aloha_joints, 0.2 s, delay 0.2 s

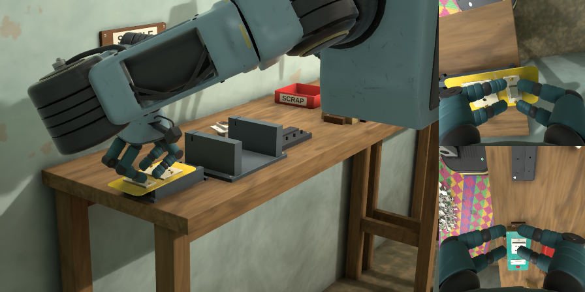R joints 104 91 -104 108 -90 89 -163, 394 -432 144, 0 0 -100, 100 0 0, 14, tips 19 -15 109, 19 15 109, -19 15 109, -19 -15 110. L joints 58 43 -74 111 -119 87 144, 441 145 33, 11 -6 -99, 18 98 -3, 12, tips 19 14 109, 19 -14 109, -19 -14 109, -19 14 109. Torso joints 673. Base. Camera -313 898 434, 59 -75 -31, -79 -62 0
[1.011, 0.754, -1.286, 1.945, -2.071, 1.522, 2.512, 0.11, 0.019, 0.014, 0.109, 0.019, -0.014, 0.109, -0.019, -0.014, 0.109, -0.019, 0.014, 0.109, 1.808, 1.595, -1.822, 1.887, -1.569, 1.553, -2.850, 0.12, 0.019, -0.015, 0.109, 0.019, 0.015, 0.109, -0.019, 0.015, 0.109, -0.019, -0.015, 0.110, 0.673, 0.000, 0.000, 0.000]

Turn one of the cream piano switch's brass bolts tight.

[0.964, 0.739, -1.249, 1.933, -2.121, 1.579, 3.022, 0.11, 0.019, 0.014, 0.109, 0.019, -0.014, 0.109, -0.019, -0.014, 0.109, -0.019, 0.014, 0.109, 1.808, 1.595, -1.822, 1.887, -1.569, 1.553, -2.850, 0.12, 0.019, -0.015, 0.109, 0.019, 0.015, 0.109, -0.019, 0.016, 0.109, -0.019, -0.015, 0.110, 0.673, 0.000, 0.000, 0.000]
